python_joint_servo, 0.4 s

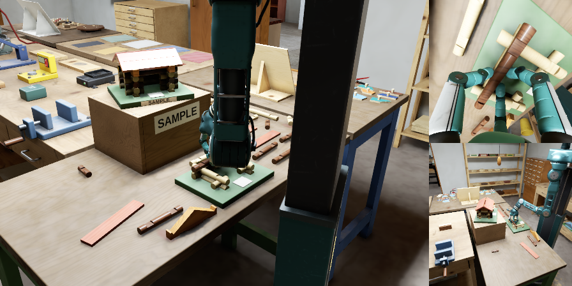R joints 72 -8 113 31 -79 129, 224 -260 59, 0 -1 -100, -94 34 0, 25, tips 0 -22 152, 17 10 152, -18 10 151. Torso joints 824. Base. Camera -189 755 648, 34 -83 -44, -92 -38 1
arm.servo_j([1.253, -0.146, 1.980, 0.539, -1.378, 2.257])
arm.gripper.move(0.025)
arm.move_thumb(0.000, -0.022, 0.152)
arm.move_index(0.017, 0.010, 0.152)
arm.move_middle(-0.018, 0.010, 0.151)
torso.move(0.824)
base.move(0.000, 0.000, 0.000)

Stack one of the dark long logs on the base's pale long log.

arm.servo_j([1.248, -0.147, 1.968, 0.536, -1.367, 2.256])
arm.gripper.move(0.011)
arm.move_thumb(0.000, -0.017, 0.150)
arm.move_index(0.016, 0.006, 0.151)
arm.move_middle(-0.018, 0.007, 0.151)
